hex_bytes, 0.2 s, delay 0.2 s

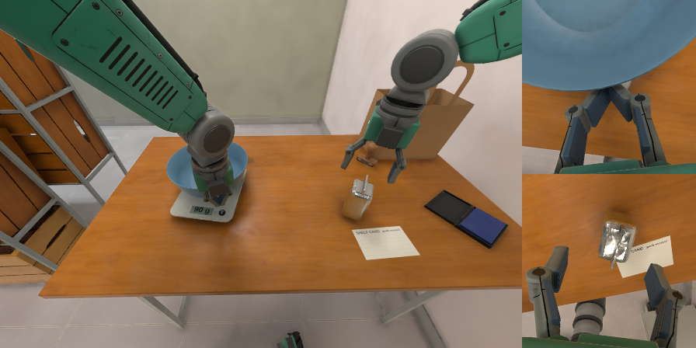R 237 287 326, -2 100 0, 89 2 -46, 83. L -102 364 306, -6 99 15, 94 0 35, 0. Base. Head -10 42. Camera 434, 0 67 74, 100 0 0

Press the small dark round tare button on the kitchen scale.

8008008007F980380048F800800800800800800FFF800800800800800
